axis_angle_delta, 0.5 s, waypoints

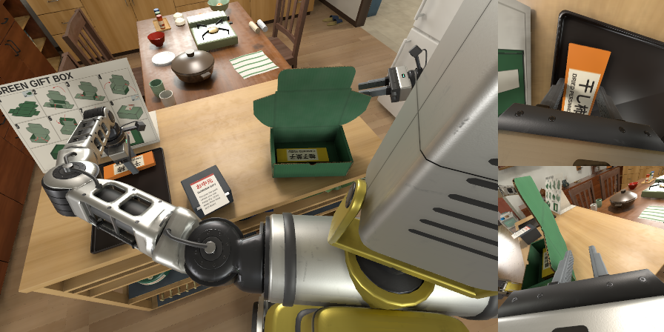R 599 -143 185, 16 93 -34, 98 -17 -2, 30. L 407 620 26, 0 0 -100, -91 -41 0, 58. Base. Camera -43 149 662, 58 8 -81, 7 -100 -5

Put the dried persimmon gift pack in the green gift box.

right position: -0.1 0.0 0.0
left position: 0.5 -8.0 6.0; rotation: 0.45 -0.55 -0.71 0.1; gripper: 5.0
base: 0.0 0.0 0.0
